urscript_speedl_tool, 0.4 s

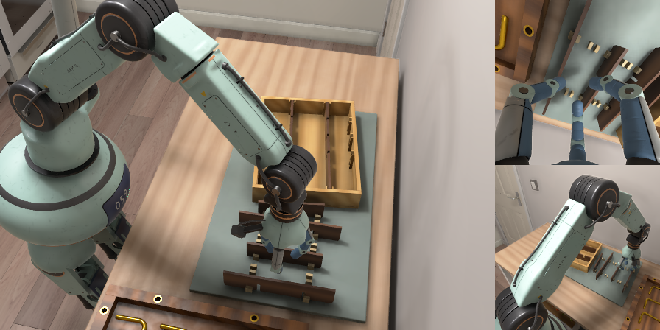R 68 922 608, -1 100 1, 27 -1 96, 39, tips 0 -28 147, 24 14 146, -24 14 147. Base. Camera 1024, 0 73 68, 100 0 0

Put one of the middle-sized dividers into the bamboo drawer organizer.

speedl(in_tool([-0.007, -0.059, 0.040, 0.00, 0.00, -0.14]), a=5)
rq_move(184)
set_thumb([0.000, 0.000, 0.000])
set_index([0.000, 0.000, 0.000])
set_middle([0.000, 0.000, 0.000])
set_base([0.000, 0.000, 0.000])
